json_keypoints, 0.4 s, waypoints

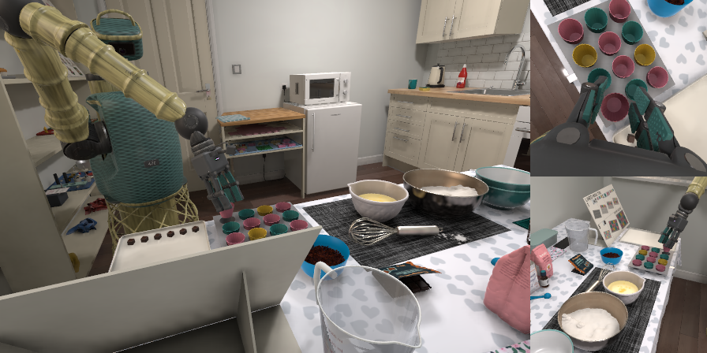R 748 72 89, 37 18 -91, 45 -89 0, 46. Base. Camera 1374 -229 424, -77 53 -37, 58 81 -5
{"arm": {"points": [702.9, 50.3, 198.5, 732.9, 102.0, 89.3, 762.6, 43.0, 89.5]}, "base": [0.0, 0.0, 0.000]}

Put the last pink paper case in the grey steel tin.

{"arm": {"points": [702.4, 50.8, 181.2, 732.8, 101.6, 72.0, 761.6, 44.3, 72.2]}}
